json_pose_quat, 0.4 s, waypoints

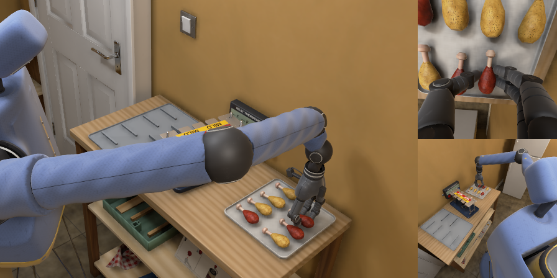R 916 -1 26, 0 1 -100, 74 67 0, 27, tips 0 -25 176, 15 21 176, -15 27 178. Base. Camera 501 -1097 1103, 8 81 -58, 100 -5 6
{"arm": {"position": [0.916, -0.001, 0.026], "rotation": [0.002, -0.407, -0.913, -0.003], "gripper": 0.027, "thumb": [0.000, -0.025, 0.176], "index": [0.015, 0.021, 0.176], "middle": [-0.015, 0.027, 0.178]}, "base": [0.000, 0.000, 0.000]}

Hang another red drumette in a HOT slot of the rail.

{"arm": {"position": [0.908, 0.004, 0.072], "rotation": [0.039, -0.422, -0.905, -0.037], "gripper": 0.013, "thumb": [0.000, -0.021, 0.175], "index": [0.015, 0.021, 0.177], "middle": [-0.015, 0.020, 0.177]}}
